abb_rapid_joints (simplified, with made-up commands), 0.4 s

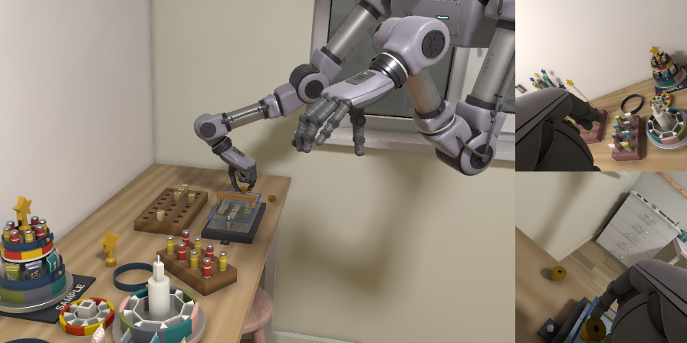R joints 27 11 43 20 -109 -164, 371 -370 73, -5 0 -100, -91 41 5, 12, tips 14 27 124, 22 64 126, 5 43 74, -11 40 66, -27 38 60. L joints 3 -4 138 -3 -94 -3, 439 260 394, 17 0 -99, -99 0 -17, 96, tips 15 12 123, 26 -105 124, 5 -106 125, -16 -106 122, -40 -102 103. Torso joints 749. Base. Camera 835 960 620, -34 -88 -33, -94 34 5
T_ROB_R: MoveAbsJ [26.5,11.4,43.2,20.4,-109.1,-164.2], v10, fine, tool0;
T_ROB_R: g_MoveTo 11.8;
T_ROB_R: Set_thumb [14.3,26.9,124.4];
T_ROB_R: Set_index [22.0,64.1,125.9];
T_ROB_R: Set_middle [5.0,43.2,73.9];
T_ROB_R: Set_ring [-11.3,40.2,66.0];
T_ROB_R: Set_little [-27.0,37.6,59.5];
T_ROB_L: MoveAbsJ [3.0,-4.5,138.0,-3.3,-94.1,-3.2], v10, fine, tool0;
T_ROB_L: g_MoveTo 96.0;
T_ROB_L: Set_thumb [15.0,12.0,123.1];
T_ROB_L: Set_index [25.9,-105.4,124.4];
T_ROB_L: Set_middle [5.0,-106.2,125.3];
T_ROB_L: Set_ring [-16.1,-106.3,121.7];
T_ROB_L: Set_little [-39.7,-102.0,103.2];
Set_torso [749.4];
Set_base [0.0,0.0,0.0];

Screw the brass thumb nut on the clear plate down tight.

T_ROB_R: MoveAbsJ [20.6,19.1,52.6,45.9,-103.7,-133.8], v300, fine, tool0;
T_ROB_R: g_MoveTo 0.0;
T_ROB_R: Set_thumb [16.5,46.8,118.3];
T_ROB_R: Set_index [20.0,44.4,118.0];
T_ROB_R: Set_middle [5.0,43.2,70.9];
T_ROB_R: Set_ring [-11.3,40.2,63.0];
T_ROB_R: Set_little [-27.0,37.6,57.5];
T_ROB_L: MoveAbsJ [3.0,-4.6,138.1,-3.4,-94.1,-3.3], v10, fine, tool0;
Set_base [0.1,0.0,0.0];
